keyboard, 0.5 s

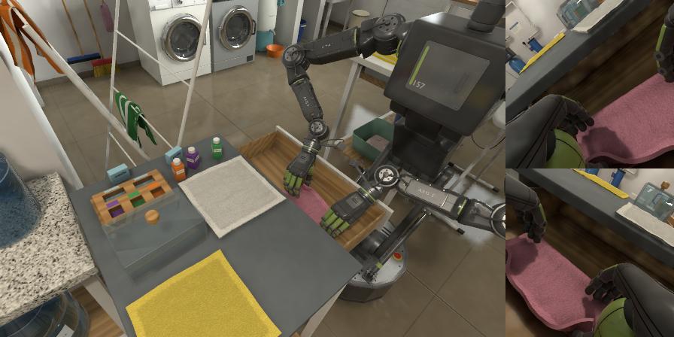R 221 742 664, 8 97 -24, -68 -12 -72, 52, tips 15 13 124, 21 80 125, 4 80 125, -13 80 122, -27 83 109. L 299 740 520, -20 98 -6, 84 20 51, 52, tips 15 -13 125, 21 -80 126, 4 -80 126, -12 -81 122, -27 -83 109. Base. Camera 1495, 4 70 72, 100 -6 0

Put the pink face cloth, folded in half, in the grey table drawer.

R> d3 r2 w2 z44 thumb 0 -23 0 index 0 23 -1 middle 0 24 0 ring 1 25 0 little -1 20 -6 L> d2 r1 w1 z44 thumb 1 23 -1 index 0 -24 -1 middle 0 -23 0 ring 0 -24 0 little -1 -19 -6
